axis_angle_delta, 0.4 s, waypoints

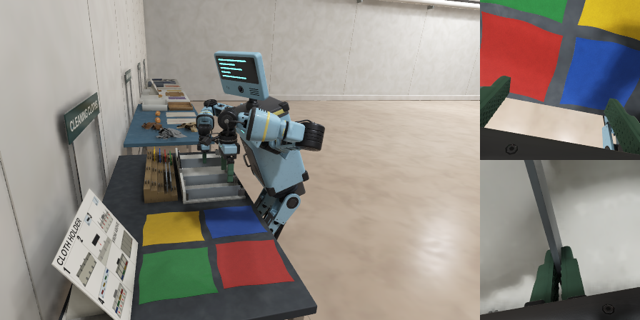R 317 -249 82, 0 0 -100, -2 100 0, 5. L 329 500 311, 0 0 -100, 0 -100 0, 110. Base. Camera 547 1519 743, -24 -91 -34, -97 24 4

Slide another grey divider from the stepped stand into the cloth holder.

right position: 0.0 0.0 -0.4; gripper: 0.0
left position: 0.0 0.0 0.0
base: 0.0 0.0 0.0
